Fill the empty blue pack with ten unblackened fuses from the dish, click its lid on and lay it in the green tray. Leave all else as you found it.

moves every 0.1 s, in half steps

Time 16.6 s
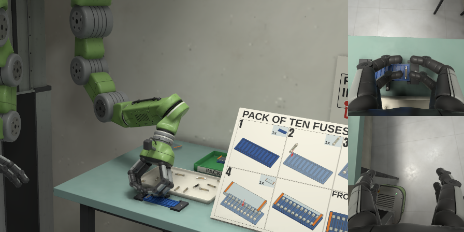C516 R400639539553582481449513415126t518426647i518574647m482574647r482426647e376620620 L491648566474584453413500549013t518515631i518485631m482486631r482514631e457610653

L503470530504494498500
L507470558511486496500
L510474583516482495500
L515478596518478493500
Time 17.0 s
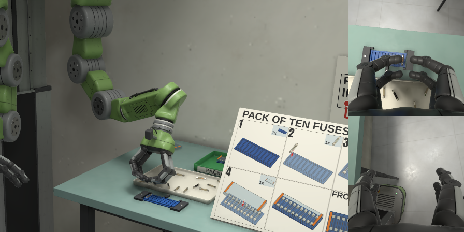C516 R400639539553582481449514415126t518426647i518574647m482574647r482426647e376620620 L492643577480588456409500541013t518515631i518485631m482486631r482514631e454609658

L518490596516478495500
L515504586516480495500
Re500498500 L513512570514484495500e479510527
L509516552511488496500
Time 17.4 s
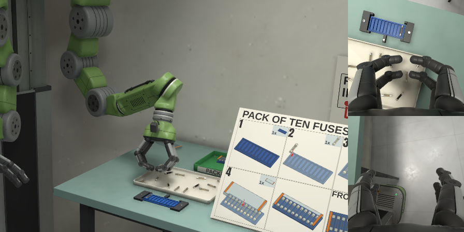C516 R400639539553582481449513415126t518426647i518574647m482574647r482426647e376619620 L495642593488592463404500529013t518515631i518485631m482486631r482514631e448609666

L505512529
L502504511503498500500
hold
hold
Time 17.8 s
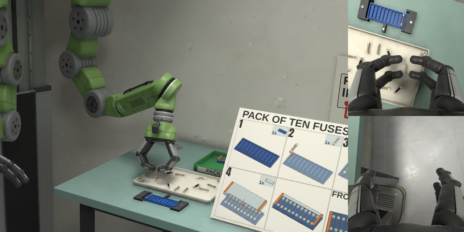C516 R400639539553582481449513415126t518426647i518574647m482574647r482426647e376619620 L497644598491593465403500525013t518515631i518485631m482486631r482514631e447610667

hold
L498512499
L500526497500502500500
L501530498
L500524500
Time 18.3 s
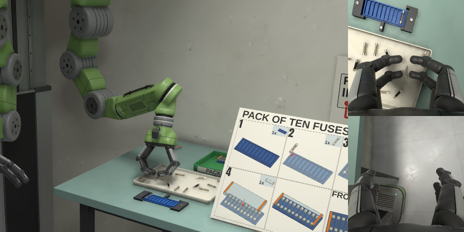C516 R400639539553582481449513415126t518426647i518574647m482574647r482426647e376619620 L497648597491593466403500526013t518515631i518485631m482486631r482514631e447611667

L499518502
L499512502
L499506502
hold
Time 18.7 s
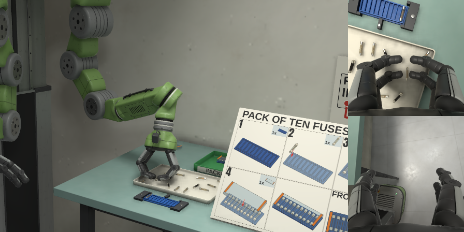C516 R400639539553582481449513415126t518426647i518574647m482574647r482426647e376619620 L497651597491593465403500526013t518515631i518485631m482486630r482515630e447612668

hold
Lt500497500i500503500m500502500r500498500
Lt500494500i500505500m500505500r500495500
Li500505500
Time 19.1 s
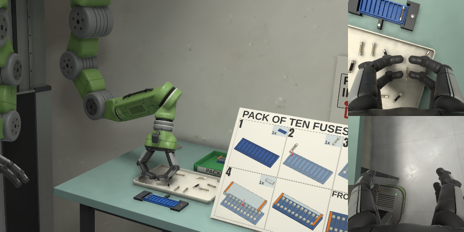C516 R400639539553582481449513415126t518426647i518574647m482574647r482426647e376619620 L497651597491593465403500526006t518511631i518488631m482488630r482512630e447612668

Lt500496500i500505500
Lt500497500i500505500m500504501r500500501
Lt500497500i500505500m500504501
Lt500496500i500504500m500504501
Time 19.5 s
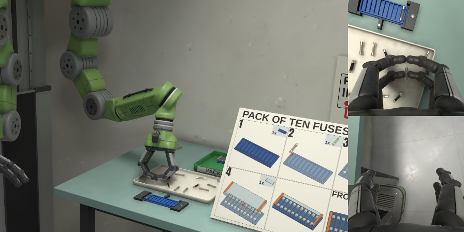C516 R400639539553582481449513415126t518426647i518574647m482574647r482426647e376619620 L497651597491593465403500526000t518507631i518493631m482491631r482511630e447612668

L499494502t500501500i500501499m500501500r500499500
L496486502t500498498i500504497m500503498r500495498
L497478500i500505497m500503498r500495498
L497476500t500497498i500506497m500504498r500495498
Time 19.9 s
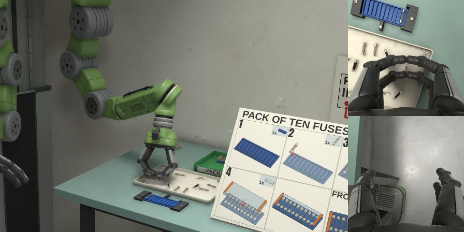C516 R400639539553582481449513415126t518426647i518574647m482574647r482426647e376619620 L497648597491593465403500526000t518507630i518494630m482494630r482508629e447611668

L499476502t500498499i500504498m500502499r500498499
L499478502
L500484500
hold
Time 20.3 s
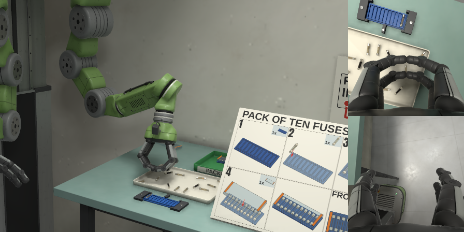C516 R400639539553582481449513415126t518426647i518574647m482574647r482426647e376619620 L497644597491593465403500526000t518507630i518495630m482494629r482508629e447610667

hold
hold
L510500487497504500500t500499499i500502499m500501500r500499500
L521500473496508502500t500503499i500497499m500497500r500502500
L533498457496514502500t500507500i500492500m500493501r500506501
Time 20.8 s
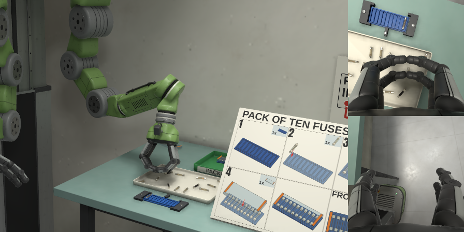C516 R400639539553582481449513415126t518426647i518574647m482574647r482426647e376619620 L498644595490593465404500528000t518507630i518494631m482494630r482508630e450609665

L537498448494516501500t500508501i500491500m500492501r500506501
L541498446496518499500t500505501r500505501
L541498453498516499500
L535494461498514499500i500499500
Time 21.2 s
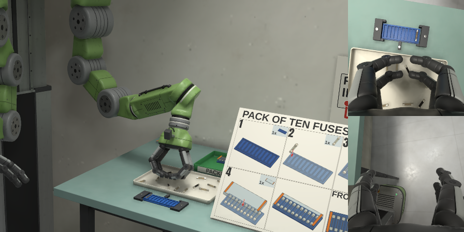C516 R400639539553582481449513415126t518426647i518574647m482574647r482426647e376619620 L506644585484592464408499539013t518515631i518486630m482487631r482514631e461606655

L527494471498510499500
L515496484
hold
hold
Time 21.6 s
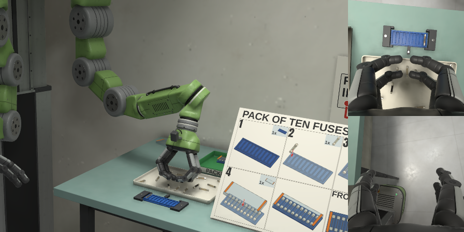C516 R400639539553582481449513415126t518426647i518574647m482574647r482426647e376619620 L511644579482592465410500544013t518515631i518485630m482486631r482514631e465604651

hold
hold
hold
L496512505
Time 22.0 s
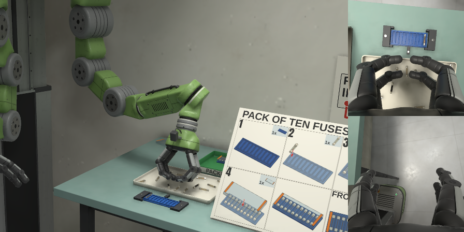C516 R400639539553582481449513415126t518426647i518574647m482574647r482426647e376619620 L511644579483592465410500544013t518515631i518485630m482486631r482514631e465604651

L494526508
L494530508
L498524503
L499518502
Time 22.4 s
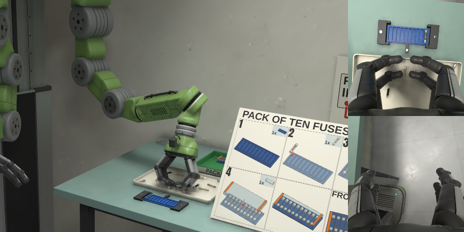C516 R400639539553582481449513415126t518426647i518574647m482574647r482426647e376619620 L510649581483592465410500544013t518515631i518485630m482486631r482514631e464606653

L500512500
L499508502m500499500
hold
hold
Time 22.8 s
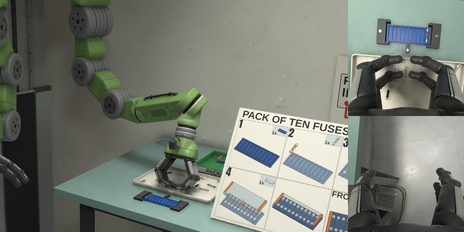C516 R400639539553582481449513415126t518426647i518574647m482574647r482426647e376619620 L510650580483592465410500544013t518515631i518485630m482487630r482514630e464606652

Lt500497500i500503500m500501501r500498501
Lt500495500i500505500m500504501r500496501
Lt500495500
Lt500496500i500505500m500504501r500496501
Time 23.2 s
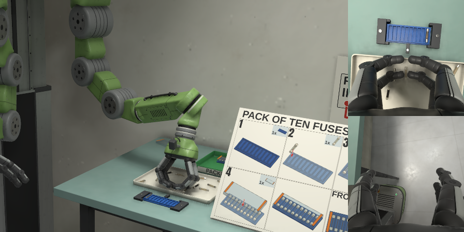C516 R400639539553582481449513415126t518426647i518574647m482574647r482426647e376619620 L510650580483592465410500544005t518511631i518489631m482490630r482510630e464606652

Lt500496500i500505500m500504501r500496500
Lt500496500i500505500m500504501r500495500
Lt500496500i500504500m500499501r500500499
L497498500t500500499i500502499m500502499r500497498
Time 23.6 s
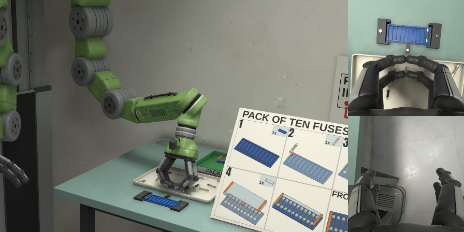C516 R400639539553582481449513415126t518426647i518574647m482574647r482426647e376619620 L510650580483592465410501544000t518507631i518493631m482492631r482509631e464606653

L497490500t500500498i500502498m500502498r500496498
L499480502
L499476502
L498474503500500500500r500497498
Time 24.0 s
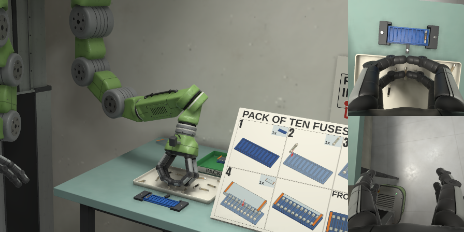C516 R400639539553582481449513415126t518426647i518574647m482574647r482426647e376619620 L510648580483592465410500544000t518507630i518494630m482492631r482508631e464605652

Re500498500 L498476503e504498495
L499484502
hold
hold
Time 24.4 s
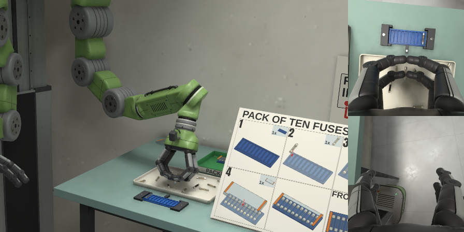C516 R400639539553582481449513415126t518426647i518574647m482574647r482426647e376619620 L510644581483592465410500544000t518508630i518494630m482491630r482508631e464605652

hold
L487492488497500500500
L474484475495502504500
L459482459492504504500
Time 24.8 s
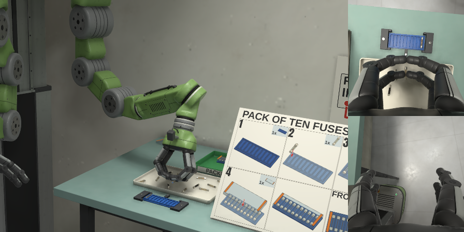C516 R400639539553582481449513415126t518426647i518574647m482574647r482426647e376619620 L507643578482591463410500544000t518508630i518494630m482491630r482508631e464605651

L450482450488504506500
L443490439487504508500
L440496437487504508500
L443506439487504508500
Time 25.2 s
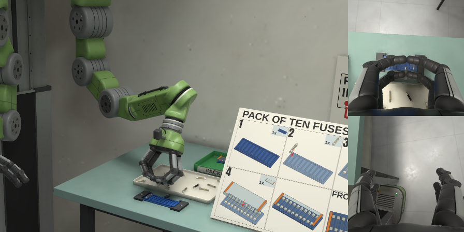C516 R400639539553582481449513415126t518426647i518574647m482574647r482426647e376619620 L498641567477588458412499547000t518508630i518494630m482491630r482508631e461605649

L450510447486502505500
L460514460489502504500
L470512470492502504500
L482506484
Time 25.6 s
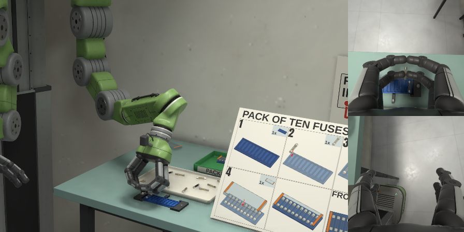C516 R400639539553582481449513415126t518426647i518574647m482574647r482426647e376619620 L488643556473583452413500549000t518508630i518494630m482491630r482508631e459607647

L494502495497500500500
hold
hold
hold
L500498503
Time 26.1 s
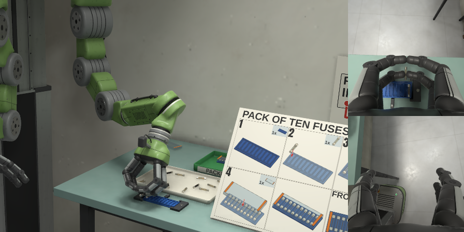C516 R400639539553582481449513415126t518426647i518574647m482574647r482426647e376619620 L487643555473583451413500549000t518508630i518494630m482491630r482508631e459607647

hold
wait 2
L511506526
L523512545500502500500
L524514551499504502500
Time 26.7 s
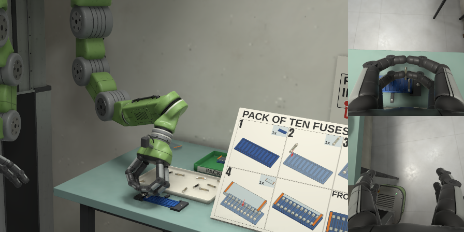C516 R400639539553582481449514415126t518426647i518574647m482574647r482426647e376619620 L489645559473583451413500549000t518508630i518494630m482491630r482508631e459608649

L521510538
L510512523500502500500
L504514508
L499512502
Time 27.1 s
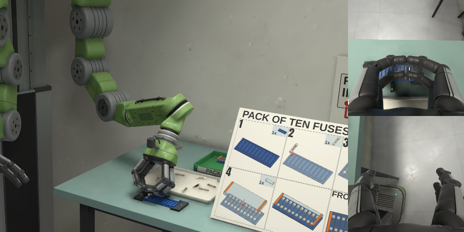C516 R400639539553582481449513415126t518426647i518574647m482574647r482426647e376619620 L492648565471582451414500551000t518508630i518494630m482491630r482508631e459609652

L499506502
L501502506
L503502510
L503502510
